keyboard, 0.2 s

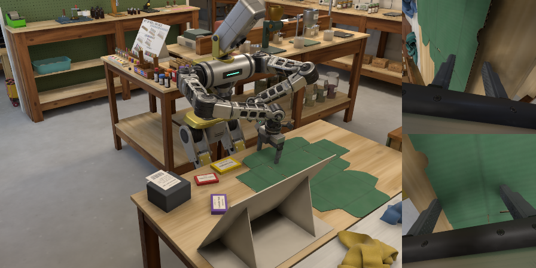R 282 821 1401, -7 99 10, 57 13 -81, 97. L 339 808 1517, 47 57 -67, -33 82 47, 44. Base. Camera 842, 0 46 89, 100 1 0

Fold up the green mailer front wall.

R> d1 r3 s1 i4 j3 x8 L> d4 s7
